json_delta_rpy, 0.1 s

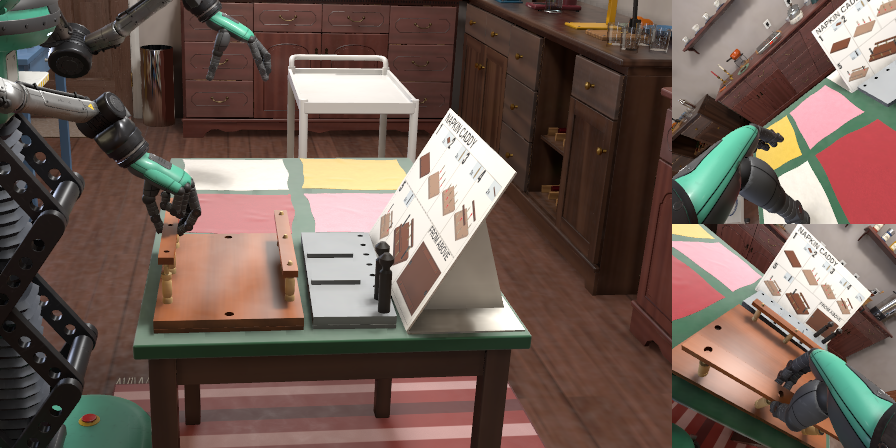R 296 -226 868, 0 2 -100, 100 -3 0, 18, tips 16 28 124, 25 60 126, 7 61 125, -10 43 56, -22 41 51. L 417 262 1032, 1 0 -100, -100 0 -1, 96, tips 15 12 123, 21 -106 124, 4 -106 125, -13 -107 122, -28 -104 102. Base. Camera 385 -1682 1406, 12 93 -34, 99 -12 3

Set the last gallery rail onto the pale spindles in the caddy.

{"right": {"position": {"x": -0.1, "y": 0.1, "z": -1.6}, "grip": 0.03}}
